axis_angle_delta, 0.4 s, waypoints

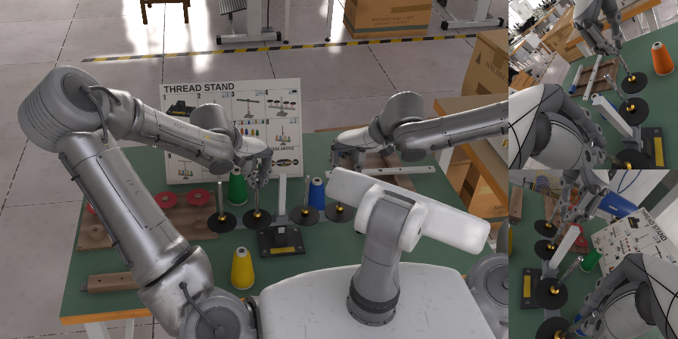R 552 -117 223, 0 -1 -100, 62 79 -1, 0, tips 17 44 134, 26 59 136, 7 57 135, -11 46 61. L 554 101 224, 0 0 -100, -56 83 0, 0, tips 18 -44 134, 25 -58 135, 6 -58 135, -11 -45 61. Base. Camera -358 210 1028, 76 -9 -64, -12 -99 -1

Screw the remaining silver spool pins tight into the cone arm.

right position: 0.0 0.2 0.0; rotation: 0.00 -0.01 -1.00 22.7; thumb: 0.1 1.1 -0.4; index: -0.2 -0.6 -0.2; middle: 0.0 -0.4 -0.2; ring: 0.0 0.1 -0.1
left position: 0.0 0.0 0.0; rotation: 0.02 0.01 -1.00 22.5; gripper: 0.1; thumb: 0.1 -0.8 -0.3; index: -0.1 0.3 -0.1; middle: 0.0 0.5 -0.2; ring: 0.0 -0.1 -0.1
base: 0.0 -0.1 0.0
